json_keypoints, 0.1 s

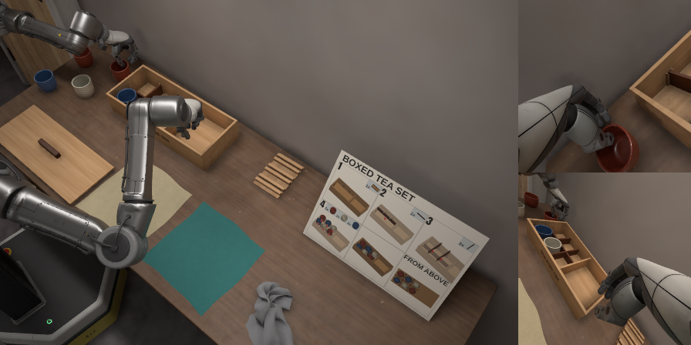R 600 -369 222, 0 0 -100, 82 58 0, 21, tips 16 32 134, 25 69 135, 7 69 135, -11 43 71. L 689 173 64, -8 0 -100, -100 -1 8, 21, tips 16 -32 135, 25 -69 135, 6 -70 135, -11 -43 71. Base. Camera 181 -1182 1300, 36 43 -83, 75 -66 -2
{"right": {"points": [600.4, -369.4, 342.4, 583.3, -381.1, 222.4, 616.5, -357.8, 222.3], "thumb": [15.6, 32.3, 133.9], "index": [25.5, 69.3, 135.3], "middle": [7.2, 68.8, 134.8], "ring": [-10.6, 43.3, 71.2]}, "left": {"points": [697.6, 172.9, 183.2, 668.3, 173.0, 65.1, 709.0, 173.5, 62.0], "thumb": [15.5, -32.4, 134.5], "index": [25.2, -69.4, 135.3], "middle": [6.4, -69.5, 135.1], "ring": [-10.8, -43.3, 71.2]}, "base": [0.0, 0.0, 0.000]}

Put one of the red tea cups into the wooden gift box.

{"right": {"points": [600.3, -369.6, 342.4, 583.3, -381.2, 222.4, 616.5, -357.9, 222.3], "thumb": [15.7, 31.8, 134.0], "index": [25.5, 69.1, 135.3], "ring": [-10.6, 43.3, 71.3]}, "left": {"points": [697.6, 173.1, 183.4, 669.2, 173.3, 65.2, 708.3, 173.8, 62.3], "thumb": [16.0, -34.9, 134.6], "index": [25.2, -68.0, 135.4], "middle": [6.4, -68.1, 135.2], "ring": [-11.5, -43.3, 71.4]}, "base": [-0.1, -0.1, 0.000]}
